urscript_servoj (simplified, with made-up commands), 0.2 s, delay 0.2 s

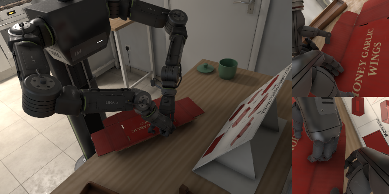R joints 80 29 -109 93 61 -44 39, 517 -48 37, -14 -11 -98, 76 62 -18, 27, tips 13 11 91, 13 64 91, 5 36 62, -8 34 55, -18 33 50. L joints 69 36 -102 97 68 -32 1, 473 33 17, 0 -1 -100, -39 92 -1, 45, tips 13 -11 105, 17 -67 106, 3 -69 106, -10 -68 102, -23 -69 92. Torso joints 798. Base. Camera 900 -502 682, -55 57 -61, 77 63 -10
right: servoj([1.3956, 0.5042, -1.9078, 1.6265, 1.0575, -0.7706, 0.6873])
right: rq_move(170)
right: set_thumb([0.013, 0.011, 0.091])
right: set_index([0.013, 0.064, 0.091])
right: set_middle([0.005, 0.036, 0.062])
right: set_ring([-0.008, 0.034, 0.055])
right: set_little([-0.018, 0.033, 0.050])
left: servoj([1.2022, 0.6236, -1.7747, 1.7015, 1.1839, -0.5544, 0.0223])
left: rq_move(114)
left: set_thumb([0.013, -0.011, 0.105])
left: set_index([0.017, -0.067, 0.106])
left: set_middle([0.003, -0.069, 0.106])
left: set_ring([-0.010, -0.068, 0.102])
left: set_little([-0.023, -0.069, 0.092])
set_torso([0.798])
set_base([0.000, 0.000, 0.0000])

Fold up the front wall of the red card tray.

right: servoj([1.4671, 0.4860, -1.8998, 1.5257, 1.2385, -0.7643, 0.5253])
right: rq_move(165)
right: set_thumb([0.014, 0.011, 0.090])
right: set_index([0.013, 0.068, 0.092])
left: servoj([1.2021, 0.6218, -1.7755, 1.6996, 1.1841, -0.5569, 0.0233])
left: set_middle([0.004, -0.068, 0.105])
set_base([0.000, 0.000, -0.0004])
